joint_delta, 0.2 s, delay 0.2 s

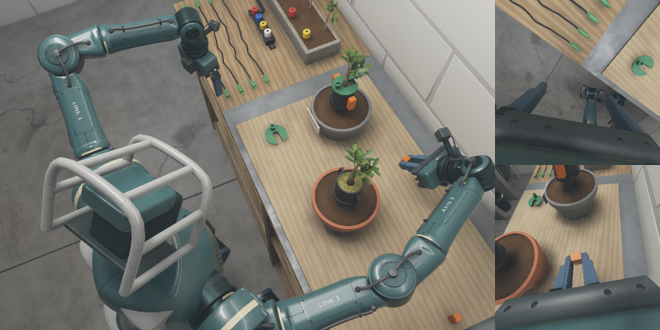R joints 98 29 -100 35 -38 85 -81, 640 -212 964, 6 68 -73, 100 -8 0, 17. L joints -27 131 30 98 125 -82 26, 437 342 1013, 0 0 -100, 0 -100 0, 110. Torso joints 294. Base. Camera 66 -345 1922, 26 39 -88, 72 -68 -9

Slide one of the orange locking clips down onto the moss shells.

R500500500502500499501483 L500499500500500500499500 B507529459
